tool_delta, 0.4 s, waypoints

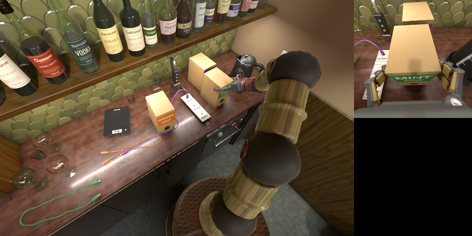R 293 753 766, -44 64 63, 82 0 57, 113. Base. Camera 921, 0 83 56, 100 0 0

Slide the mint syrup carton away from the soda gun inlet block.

R495506494487498512494
